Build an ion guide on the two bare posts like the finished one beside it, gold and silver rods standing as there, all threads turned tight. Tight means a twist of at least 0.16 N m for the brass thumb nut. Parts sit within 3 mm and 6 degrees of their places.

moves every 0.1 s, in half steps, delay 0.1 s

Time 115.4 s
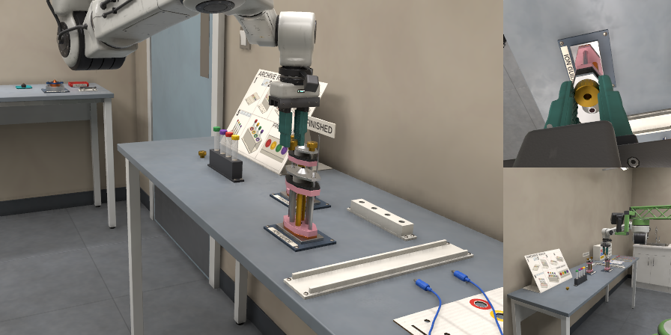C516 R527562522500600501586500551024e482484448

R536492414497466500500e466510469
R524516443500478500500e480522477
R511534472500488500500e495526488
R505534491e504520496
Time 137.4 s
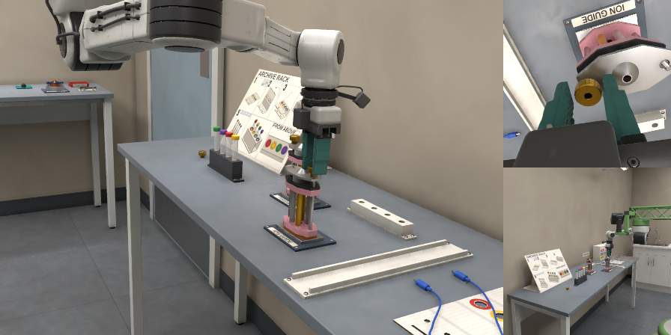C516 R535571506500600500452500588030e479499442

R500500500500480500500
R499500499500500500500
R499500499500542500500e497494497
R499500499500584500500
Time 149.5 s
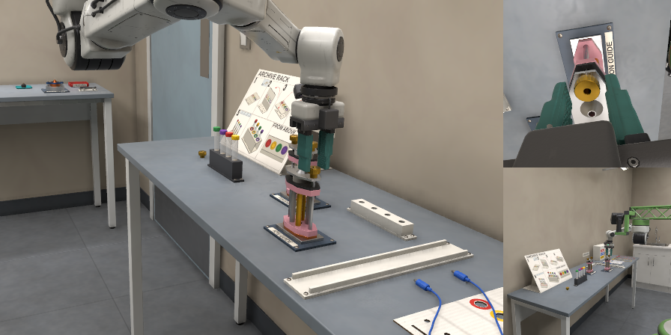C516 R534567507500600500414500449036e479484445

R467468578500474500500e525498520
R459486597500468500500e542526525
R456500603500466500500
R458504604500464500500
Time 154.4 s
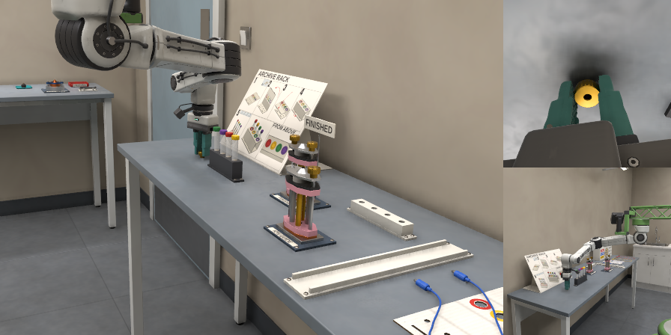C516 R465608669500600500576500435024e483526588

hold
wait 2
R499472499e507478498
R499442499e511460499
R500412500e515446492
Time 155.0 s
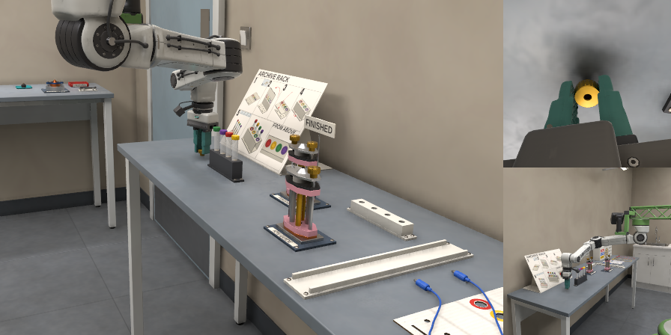C516 R465602669500600500576500435024e485522588

R500396497500498500500e516442491
R505386488500496500500e522436485
R510392474500490500500e528434474
R520408451500480500500
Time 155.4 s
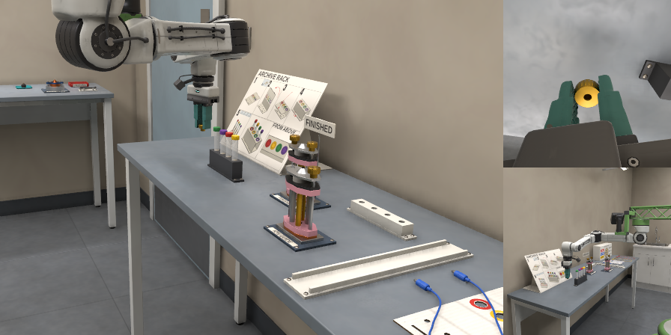C516 R466579667500600501578500437024e490509584

R529430426499472501500
R536454409499466501500
R540478399499462501500e562478413
R542490396500460500500e559482405
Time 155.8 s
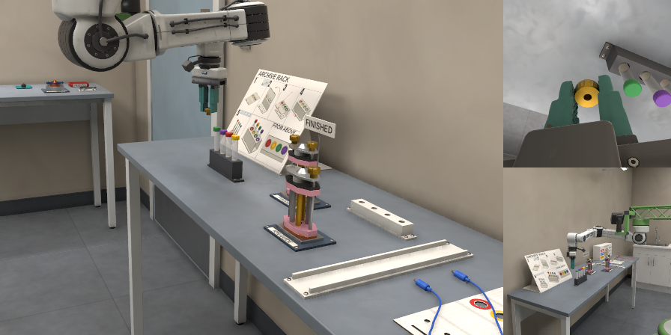C516 R473569649500600501590500457024e502502568

R542494396500460500500e551488404
R540496396497460500500e544490403
R540496396497460500500e538492400
R541494397500460500500e534494393
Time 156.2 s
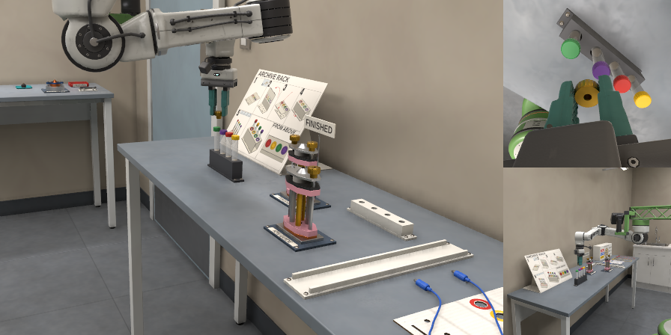C516 R482568627500600500599500485024e512499547

R541496397500462500500e527496392
R541496397500462500500e518492393
R541494397497460500500
R541494397497460500500
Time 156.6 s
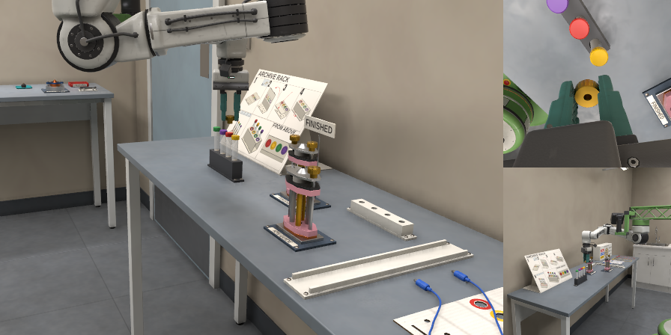C516 R491567605500600500599500514024e517498524

R540496396500460500500
R540496396500462500500e491498384
R541494397500462500500e482496388
R540494399499460499500e476494389
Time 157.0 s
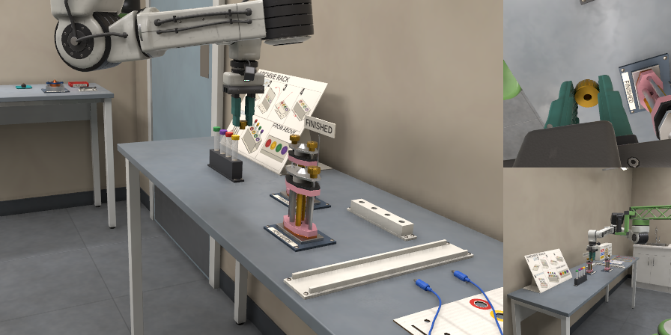C516 R500566584500600501591500541024e516498499

R541494397500460500500e467496393
R541494397500460500500
R541494397500460500500
R538496397499460499500
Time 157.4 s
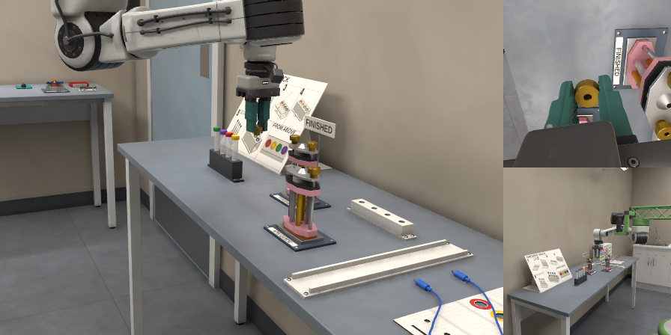C516 R509565562500600501575499566024e508498475

R540494399499462499500
R541494397497462500500e441500413
R541494397499460501500e439500421
R538494400500460500500e440502432
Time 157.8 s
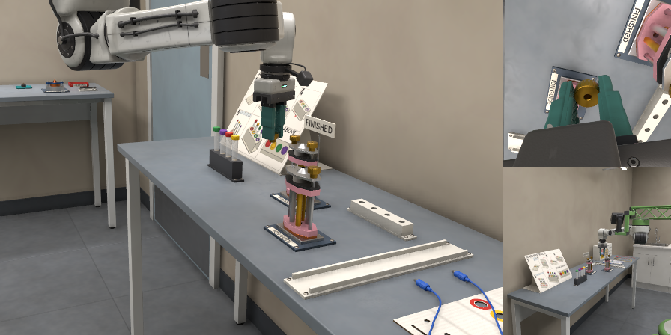C516 R517564540500600500554500584024e496499457

R537496407499464499500e443506438
R530504428499472499500e456508456
R520510451500480500500
R510514474500490500500
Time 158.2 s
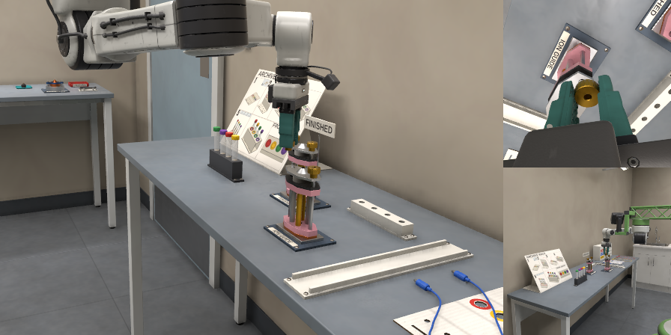C516 R524565525500600501535500594024e486501447

R502514491
R500508500
hold
R500500500
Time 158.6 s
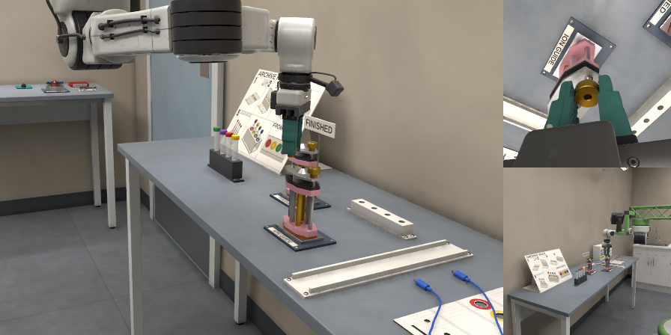C516 R524567523500600500534500594024e486503446

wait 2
R500500500
R503504500
R504508498
R505510497
R504510498
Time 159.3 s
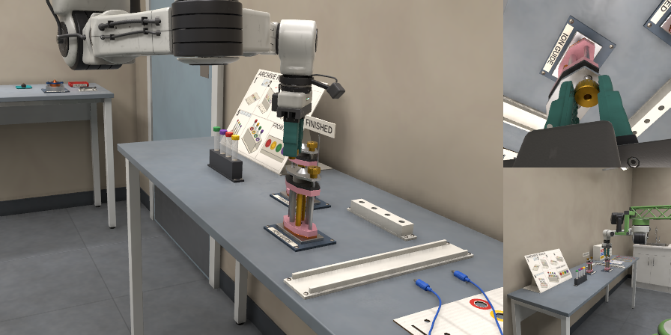C516 R525568523500600500534500594024e486504446

R503510500
R500510500
R500510500
R500508500
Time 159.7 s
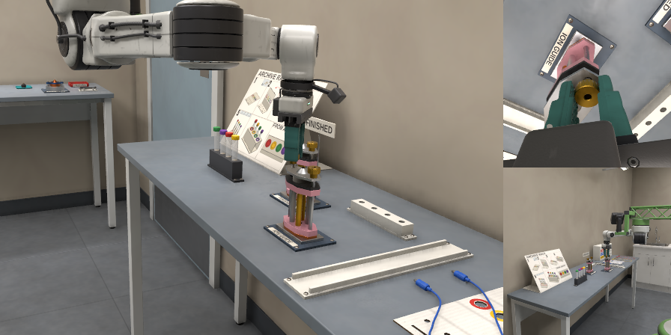C516 R526571523500600500534500594024e486506446

R500504500
hold
hold
R500500500500542500500
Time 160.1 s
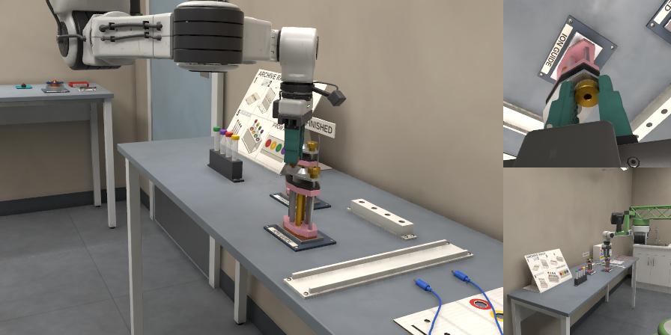C516 R526571523500600500534500594024e486506446

R500500500500584500500e499492499
R500500500500604500500
R500500500500606500500
R500500500500606500500
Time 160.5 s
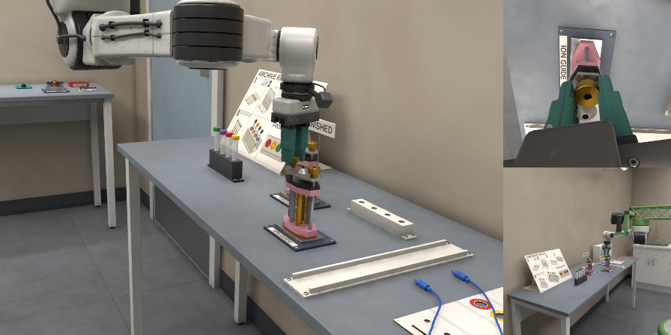C516 R526571523500600500585500552024e486505446

R500500500500606500500e500498500
R500500500500606500500
R500500500500606500500e500496500
R500500500500606500500
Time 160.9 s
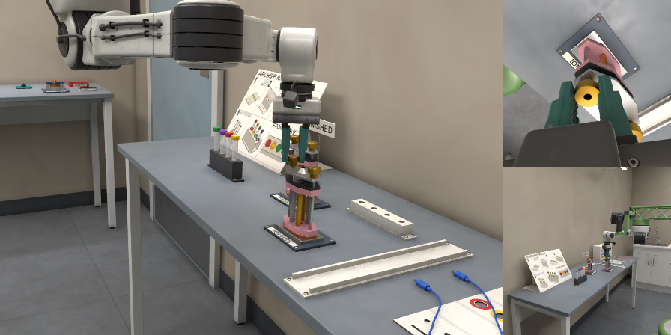C516 R526571523500600500598500478024e486505446

R500500500500606500500e500496500
R500500500500606500500
R500500500500608500500e500494500
R500500500501608501500
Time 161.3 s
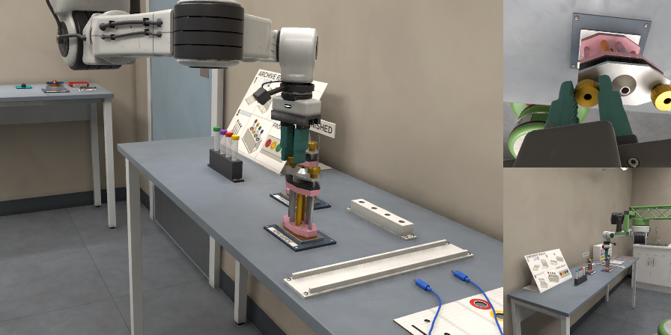C516 R526571523500600500554500416024e486504447

R500500500500606500500
R500500500500606500500e500498500
R500500500500606500500
R500500500500606500500e500496500
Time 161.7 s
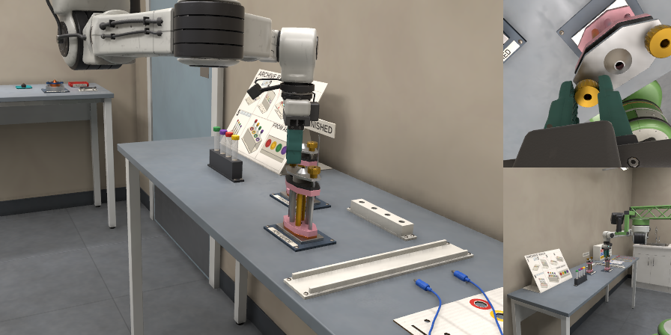C516 R526571523500600500480500402024e487504447

R499500501500606500500
R500500500500606500500e499492499
R500500500501606499500
R500500500501606499500
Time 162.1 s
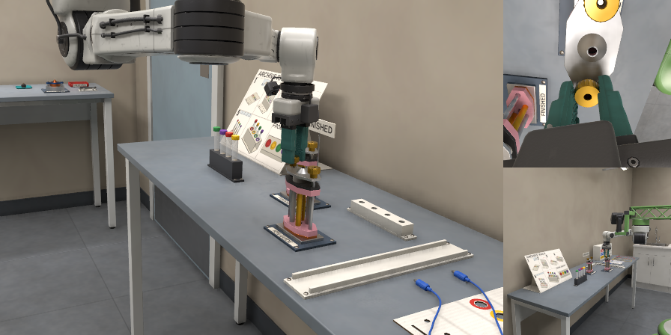C516 R526571523500600500418500443024e486503447

R500500500500600500500e500498500
R500500500500564500500
R500500500501524499500
hold
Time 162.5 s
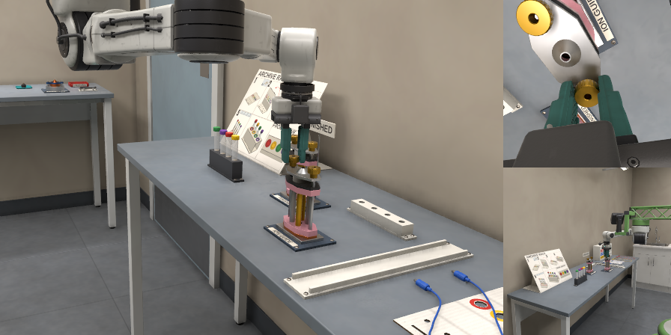C516 R526571523500600500401500487024e486503447

hold
R500500500500500500510
R500500500500500500508
hold
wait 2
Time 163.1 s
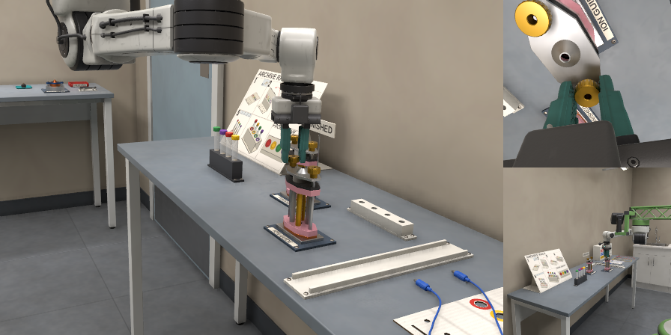C516 R526571523500600500401500488032e486503447

hold
R499500501500492500500
R499500501500456500500
R500498500500414500500e500500500
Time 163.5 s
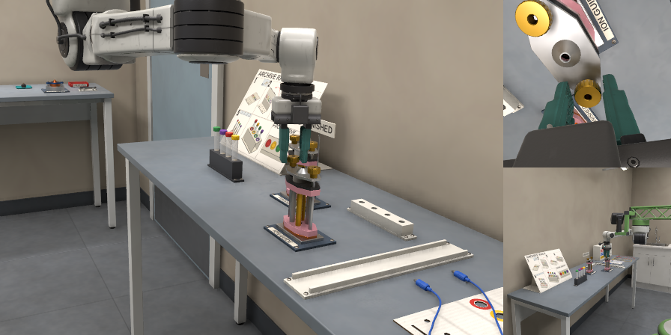C516 R526572523500600500402500482032e486503447

R500498500500394500500
R500500500500390500500
R500500500500388500500e500502500
R500498500500388500500
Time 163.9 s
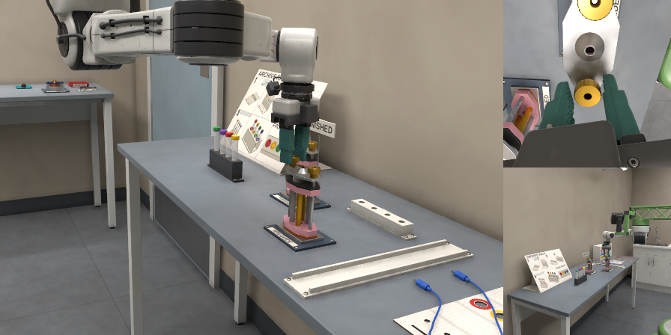C516 R526572523500600500441500419032e486504447

R500498500500388500500
R500500500500388500500e500498500
R500500500500388500500
R499500499499388499500
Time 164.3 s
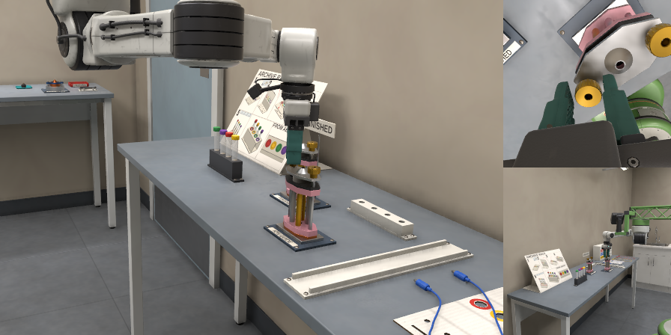C516 R526571523500600500518500402032e486504447

R500500500500390500500e501504501
R500498500500390500500
R500498500500388500500e500498500
R500500500500388500500
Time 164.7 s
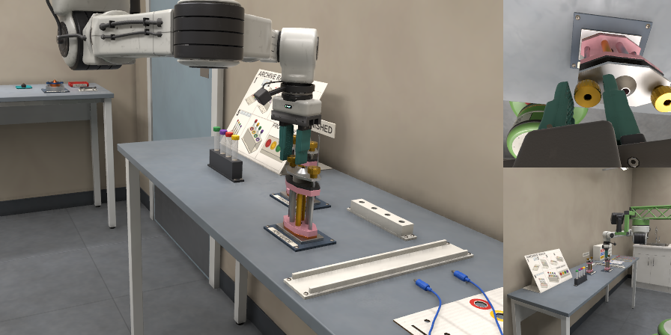C516 R526571523500600500584500445032e486505447

R500500500500388500500
R500498500500388500500e500498500
R500498500501388499500
R500500500501390499500
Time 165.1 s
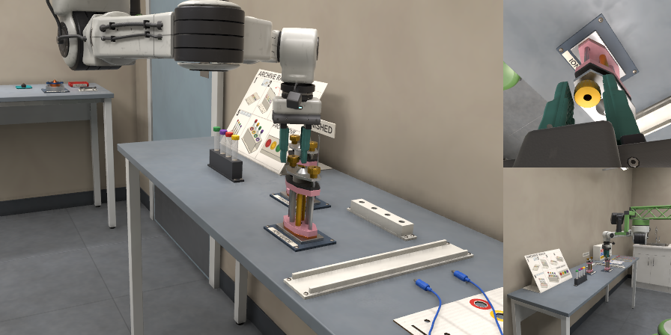C516 R526571523500600500597500524032e486505447

R500500500499390499500e501500501
R500498500499388499500
R499498501500388500500
R499500499500388500500e499502499
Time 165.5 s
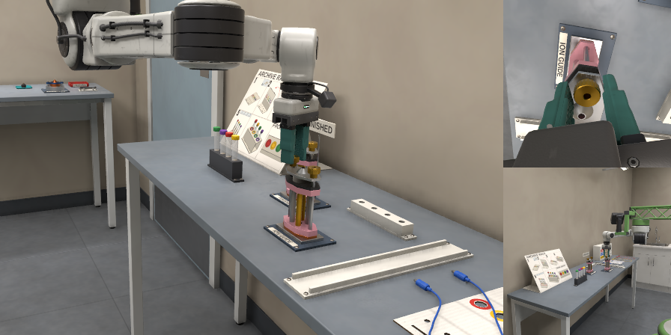C516 R526571523500600500550500587032e486506447

R499500499500388500500
R500500500500388500500
R500500500500390500500e500500500
R500500500500394500468
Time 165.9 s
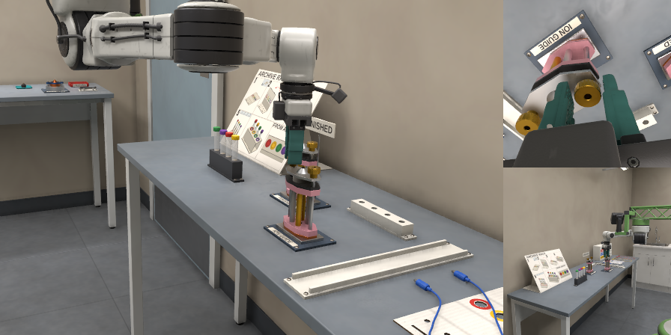C516 R526571523500600500472500596032e486506446

R500498500500422500500
R500498500500456500500
R500500500500482500500
R499500499500502500500
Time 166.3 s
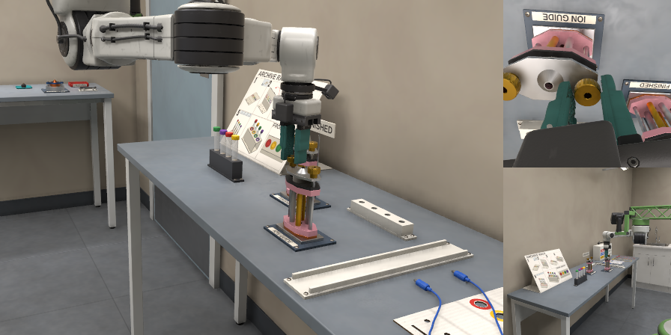C516 R526571523500600500430500572025e486507447

R500500500500544500500e499492499
R500500500500588500500
R500500500500610500500
R499500501500614500500e500496500
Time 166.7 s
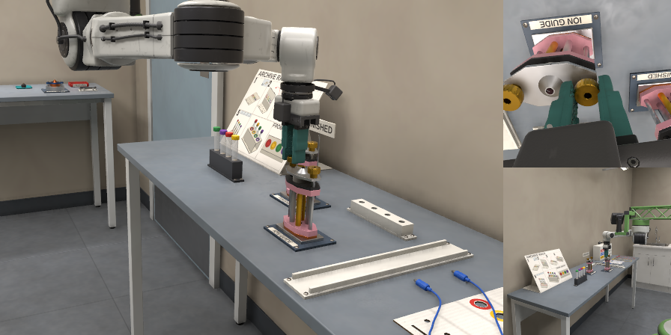C516 R526571523500600500465500594024e486506447

R499500501500614500500
R499500501500612500500
R499500501500612500500e500496500
R499500501500614500500
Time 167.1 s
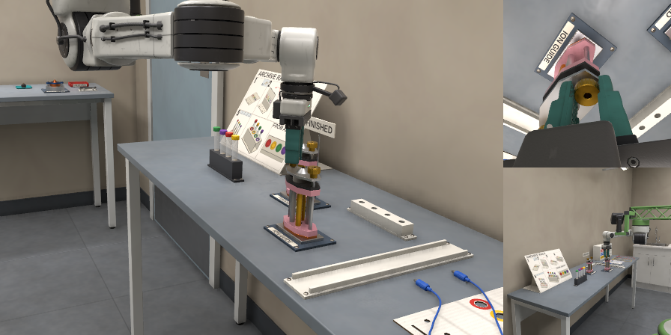C516 R526571523500600500544500590024e486505447

R499500501500614500500
R499500501500614500500
R499500501500614500500e500494500
R499500501500614500500
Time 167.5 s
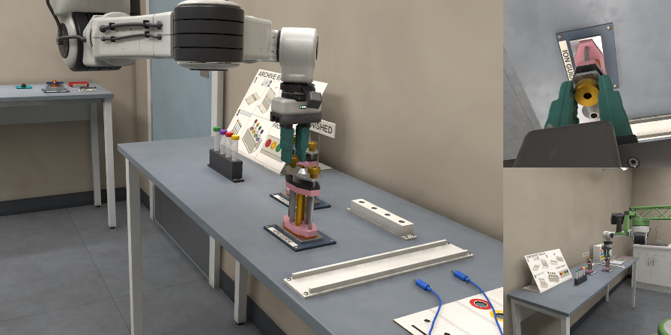C516 R526571523500600500596500528024e486505447

R499500501500614500500
R499500501500614500500e498498496
R499500501501614499500
R499500501500614500500e500496500
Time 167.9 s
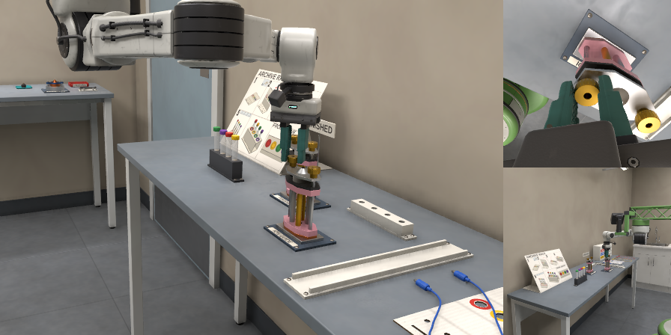C516 R526571523500600500585500448024e486504447

R500500500500614500500
R500500500500612500500
R500498500500612500500e500496500
R500498500500614500500
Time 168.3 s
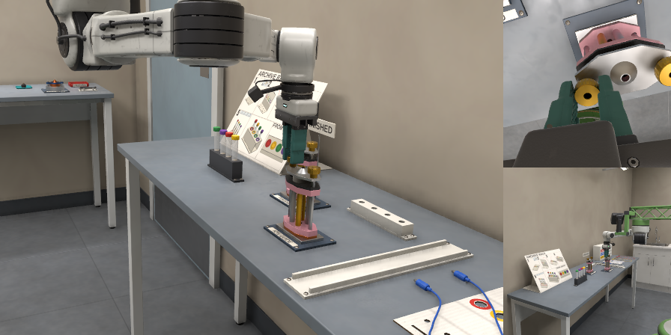C516 R526571523500600500520500402024e486504447

R500498500501614499500e500494503
R500498500501614499500
R500498500500614500500e500494500
R500498500500614500500
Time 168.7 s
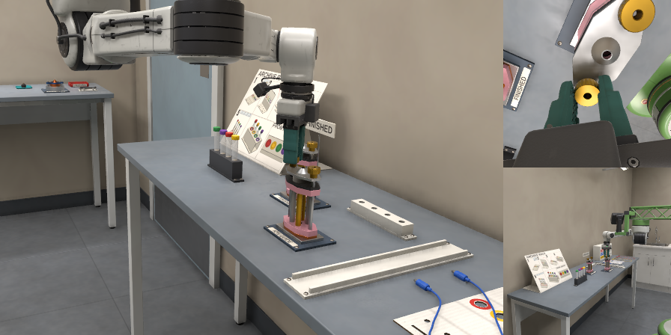C516 R526571523500600500441500419024e486503447

R500498500500614500500
R500498500500606500500e499496499
R500498500500568500500
R500498500500526500500
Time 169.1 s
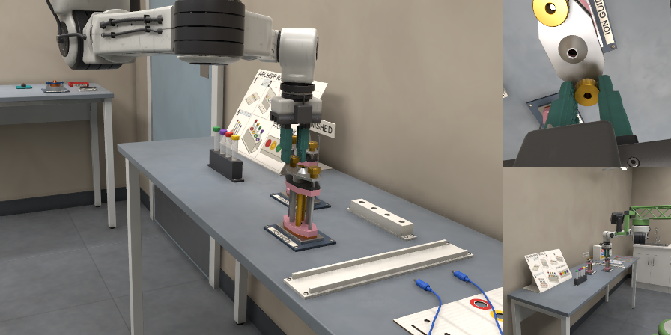C516 R526571523500600500402500483024e487503447

hold
hold
R500498500500500500510
R500498500500500500508
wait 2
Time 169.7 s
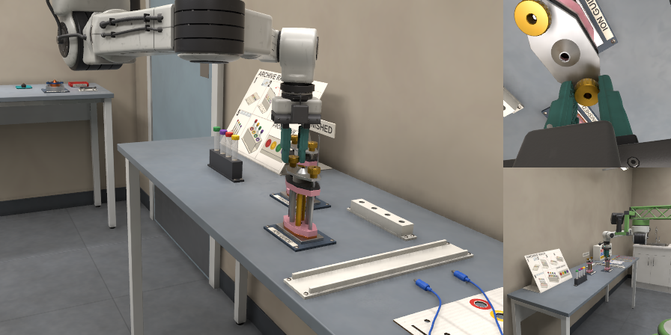C516 R526571523500600500401500488025e487503447

hold
hold
R499500499500494500500
R499500499500456500500
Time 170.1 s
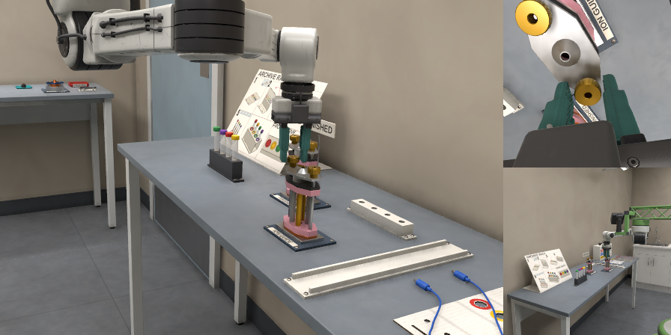C516 R526571523500600500401500486032e486503447

R500500500500414500500e500498500
R500500500500392500500
R500500500500388500500
R499500501500388500500e498504496
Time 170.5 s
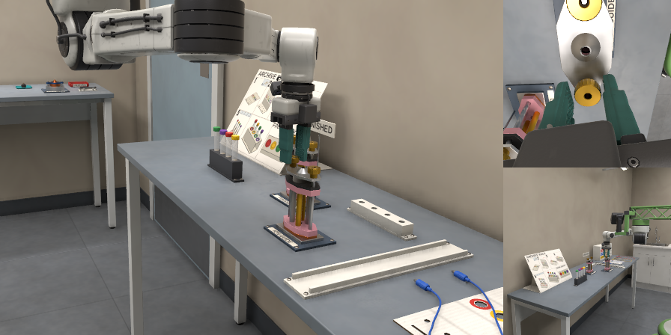C516 R526571523500600500433500425032e486504447

R499498501500390500500
R500500500500390500500
R500500500500388500500e500504500
R500500500500388500500
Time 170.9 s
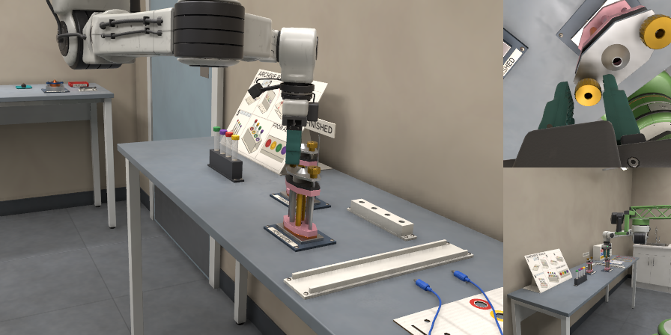C516 R526571523500600500508500400032e486504447

R500498500500388500500e500498500
R500500500500388500500
R500500500500388500500
R500500500500390500500e500500500
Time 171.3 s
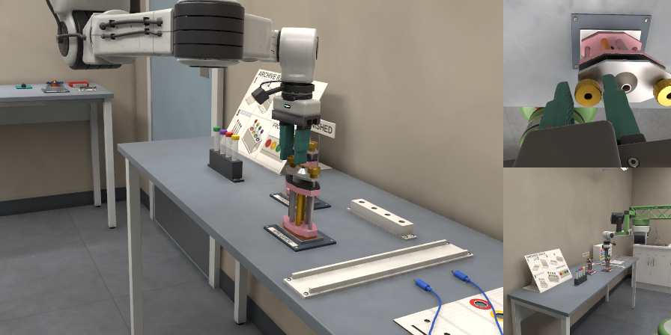C516 R526572523500600500578500437032e486505447

R500498500500390500500
R499498499499388499500
R500500500501388499500e497498497
R500500500500388500500
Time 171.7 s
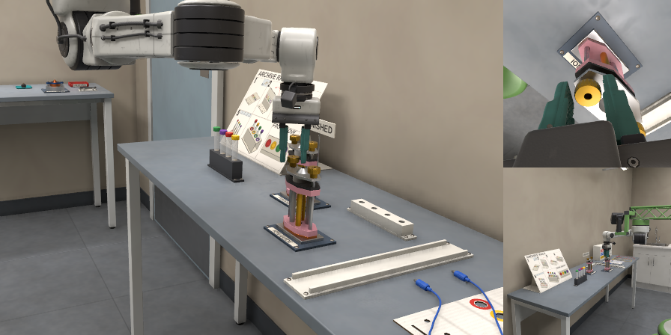C516 R526571523500600500599500513032e486505446

R500498500500388500500
R500500500500388500500
R500500500500390500500e500500500
R500500500500390500500
